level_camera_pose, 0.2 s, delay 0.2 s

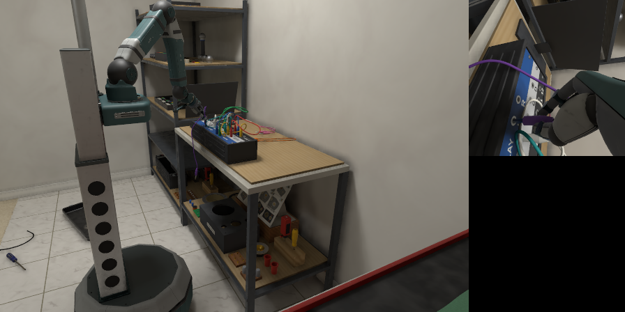R -160 396 1665, 57 81 10, 1 -13 99, 1, tips 15 36 124, 19 58 126, 7 46 63. Base. Camera 1339, 0 35 94, 100 0 0
R460599666557581510501487599001t500500500i500500500m500500500 B500500500

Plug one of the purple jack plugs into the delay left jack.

R460601666557581510501487599000t508542475i507458472m500499501
